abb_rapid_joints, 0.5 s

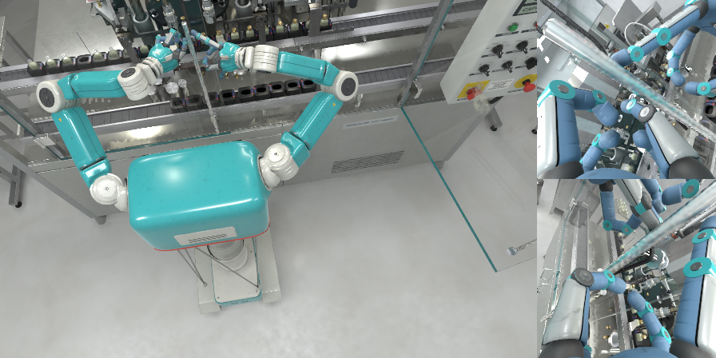R joints 86 70 -21 126 -83 61 -57, 357 -96 1356, 49 82 -31, 86 -51 1, 8, tips 0 -10 111, 93 0 112, 0 11 111, -94 0 111. L joints 115 45 -45 117 -120 76 -25, 377 -40 1411, 75 -63 -17, -65 -75 -10, 6, tips 0 0 123, 19 0 91, 0 -20 91, -19 0 91. Torso joints 438. Camera -507 -191 2317, 40 -3 -92, -16 -99 -4
T_ROB_R: MoveAbsJ [86.0,69.6,-21.4,126.3,-82.6,60.5,-56.6], vmax, fine, tool0;
T_ROB_R: g_MoveTo 7.9;
T_ROB_R: Set_thumb [0.0,-10.4,111.4];
T_ROB_R: Set_index [92.7,0.0,111.6];
T_ROB_R: Set_middle [0.0,10.9,111.4];
T_ROB_R: Set_ring [-93.5,0.0,110.9];
T_ROB_L: MoveAbsJ [115.5,45.1,-45.3,117.2,-119.7,75.7,-25.2], vmax, fine, tool0;
T_ROB_L: g_MoveTo 6.4;
T_ROB_L: Set_thumb [0.0,0.1,123.0];
T_ROB_L: Set_index [19.4,0.0,90.9];
T_ROB_L: Set_middle [0.0,-19.7,91.3];
T_ROB_L: Set_ring [-19.5,0.0,90.9];
Set_torso [438.0];

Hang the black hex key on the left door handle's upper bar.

T_ROB_R: MoveAbsJ [82.8,73.6,-16.2,126.8,-77.0,61.2,-59.6], vmax, fine, tool0;
T_ROB_R: g_MoveTo 12.9;
T_ROB_R: Set_thumb [0.0,-14.4,111.4];
T_ROB_R: Set_index [96.5,0.0,107.7];
T_ROB_R: Set_middle [0.0,14.9,111.4];
T_ROB_R: Set_ring [-96.5,0.0,108.1];
T_ROB_L: MoveAbsJ [116.3,46.5,-43.8,117.2,-117.2,76.4,-26.1], vmax, fine, tool0;
T_ROB_L: g_MoveTo 6.6;
T_ROB_L: Set_thumb [0.0,0.3,123.1];
T_ROB_L: Set_index [19.8,0.0,91.3];
T_ROB_L: Set_middle [0.0,-19.8,91.2];
T_ROB_L: Set_ring [-19.8,0.0,91.3];
